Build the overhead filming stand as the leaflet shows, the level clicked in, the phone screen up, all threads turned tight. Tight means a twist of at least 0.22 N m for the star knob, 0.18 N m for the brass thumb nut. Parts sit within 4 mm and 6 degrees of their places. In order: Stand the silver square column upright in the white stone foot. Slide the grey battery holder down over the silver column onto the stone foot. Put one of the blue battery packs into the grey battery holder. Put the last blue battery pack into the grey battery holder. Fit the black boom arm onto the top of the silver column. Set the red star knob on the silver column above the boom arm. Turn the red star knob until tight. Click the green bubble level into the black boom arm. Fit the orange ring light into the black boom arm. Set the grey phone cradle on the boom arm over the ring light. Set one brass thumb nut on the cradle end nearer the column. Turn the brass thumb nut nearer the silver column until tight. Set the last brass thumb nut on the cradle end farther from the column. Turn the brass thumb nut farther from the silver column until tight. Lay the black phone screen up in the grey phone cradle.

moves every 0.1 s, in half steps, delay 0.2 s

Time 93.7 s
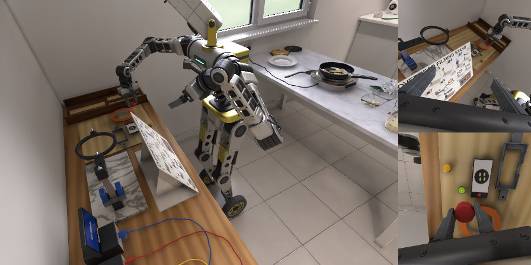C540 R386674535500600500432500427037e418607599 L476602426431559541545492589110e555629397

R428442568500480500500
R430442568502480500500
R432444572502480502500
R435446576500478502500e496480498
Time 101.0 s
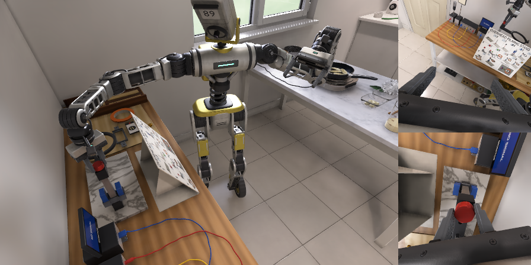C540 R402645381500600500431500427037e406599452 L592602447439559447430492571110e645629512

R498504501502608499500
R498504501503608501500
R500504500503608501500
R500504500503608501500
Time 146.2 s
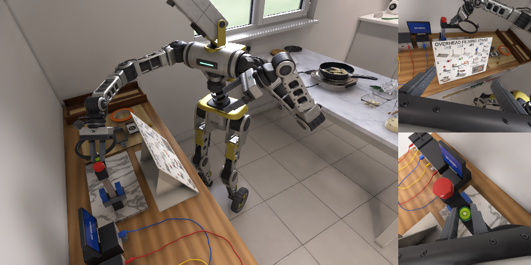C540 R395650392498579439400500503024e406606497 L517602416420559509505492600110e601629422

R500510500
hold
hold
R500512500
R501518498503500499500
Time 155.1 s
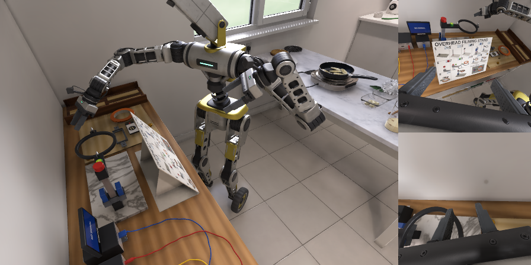C540 R353642440443566451435500576042e393603538 L517602416420559509505492600110e601629422

R476536581499540504500
R480540587499540502500
R483542590499540502500
R487542596499540502500
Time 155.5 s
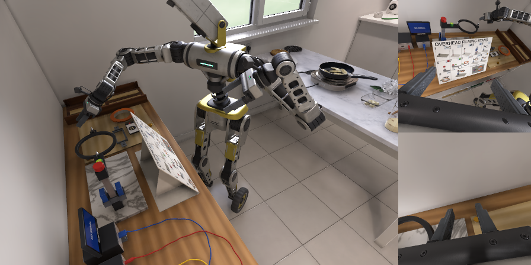C540 R347650456429563469460500592042e393605545 L517602416420559509505492600110e601629422

R492546602502540501500
R496548606501540498500
R502550608501538498500
R506552609501536496500
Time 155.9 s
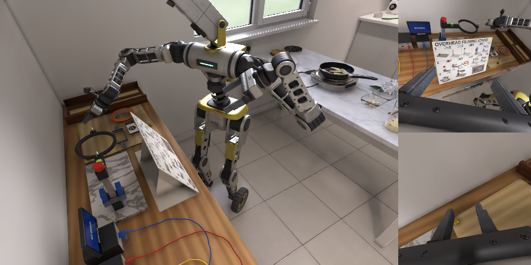C540 R345657474423562487484501599042e394608552 L517602416420559509505492600110e601629422

R510552611500534496500
R515552608500532494500
R517554607500530494500
R516556604498530493500
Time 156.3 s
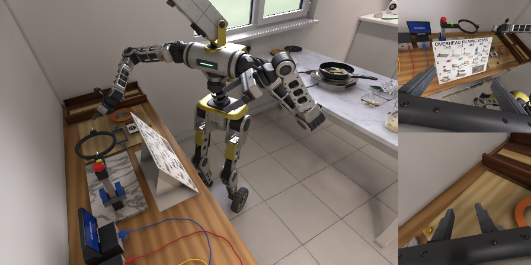C540 R345670500424564511515501599042e397609561 L517602416420559509505492600110e601629422

R517558603498530493500
R516562598498528495500
R516566587498524495500
R511558562500516496500
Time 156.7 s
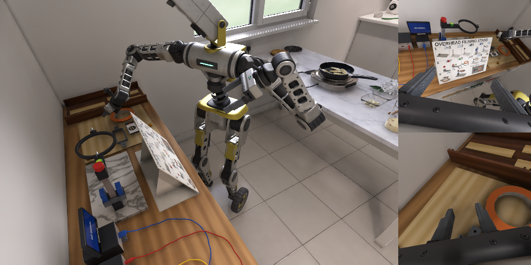C540 R349681523431568527536500593042e400609569 L517602416420559509505492600110e601629422

R504544534501510498500e497504492
R502526511
hold
hold
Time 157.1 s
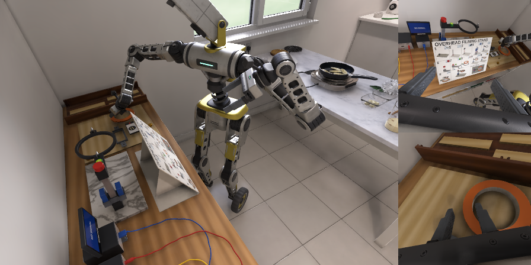C540 R351694537437569535548500588042e400609571 L517602416420559509505492600110e601629422

hold
R494510504
R488522508
R483534511
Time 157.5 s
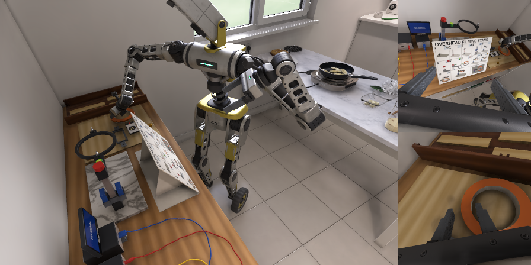C540 R351695537437569535549500587042e400610570 L517602416420559509505492600110e601629422

R481540510
R487536506
R495526502
R500514500
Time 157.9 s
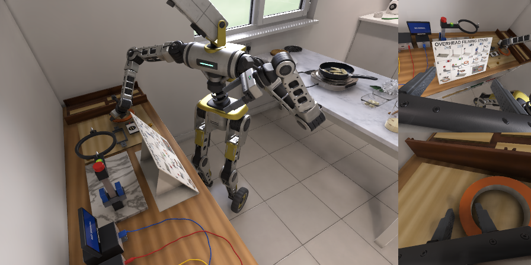C540 R348701539437569535549500587042e399612568 L517602416420559509505492600110e601629422

hold
hold
R500500500500500500460
R500500500500500500460
R500500500500500500463
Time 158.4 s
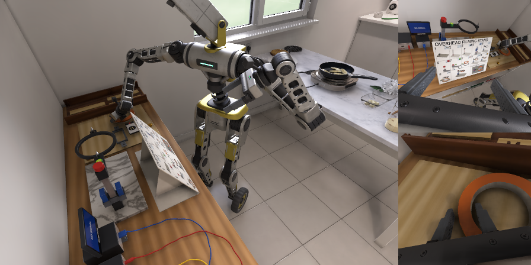C540 R348705539437569535549500587042e399614566 L517602416420559509505492600110e601629422

hold
R500498500
R500488500
R500472496
R502448473500492500500
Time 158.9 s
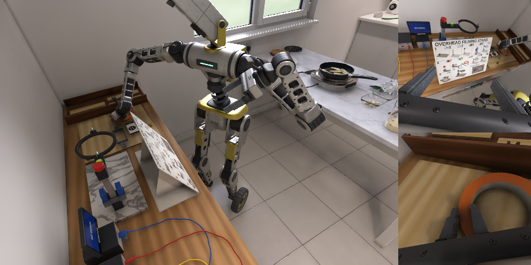C540 R348705539437569535549500587024e399614566 L517602416420559509505492600110e601629422

R503430446500484500500
R505422425500478500500
R505422414500474500500
R506424410500472500500
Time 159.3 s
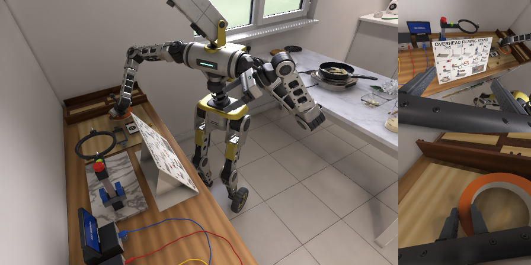C540 R348695533435570531543500590024e400610569 L517602416420559509505492600110e601629422

R507426408500472500500
R508428405500470500500
R510430405502468501500
R516430406500468500500e490488477
